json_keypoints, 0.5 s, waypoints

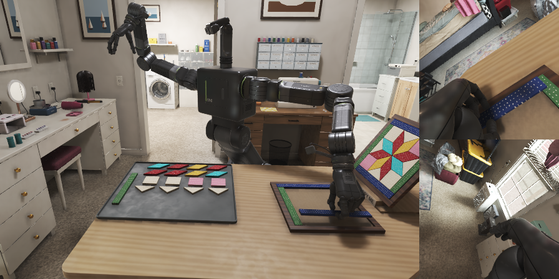R 341 -392 475, 0 0 -100, 100 0 0, 96, tips 15 -12 123, 21 106 124, 4 106 125, -13 107 122, -28 104 102. L 319 698 34, 5 -7 -100, -75 -66 1, 9, tips 18 -30 106, 18 -64 108, 7 -45 64, -10 -42 57, -22 -41 52. Base. Camera 1059 851 514, -69 -63 -35, -67 74 1
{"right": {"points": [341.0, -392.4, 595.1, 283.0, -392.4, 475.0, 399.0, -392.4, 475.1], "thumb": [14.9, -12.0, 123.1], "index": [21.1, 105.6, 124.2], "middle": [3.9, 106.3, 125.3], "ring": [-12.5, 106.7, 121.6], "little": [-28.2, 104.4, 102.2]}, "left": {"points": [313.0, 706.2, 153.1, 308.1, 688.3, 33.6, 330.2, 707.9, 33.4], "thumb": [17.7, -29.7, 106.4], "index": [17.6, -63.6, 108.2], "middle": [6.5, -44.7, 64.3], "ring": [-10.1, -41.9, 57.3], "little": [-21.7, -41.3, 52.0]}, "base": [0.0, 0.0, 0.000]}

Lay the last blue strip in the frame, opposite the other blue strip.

{"right": {"points": [341.9, -392.8, 594.8, 283.7, -392.6, 474.9, 399.7, -392.6, 474.7]}, "left": {"points": [318.8, 715.8, 138.0, 319.6, 699.4, 18.7, 334.7, 712.6, 18.7], "thumb": [17.7, -32.9, 105.0], "index": [18.0, -59.5, 106.5], "middle": [6.5, -44.7, 64.2], "ring": [-10.5, -41.3, 57.8], "little": [-21.3, -40.9, 52.6]}, "base": [-0.1, 0.1, 0.000]}
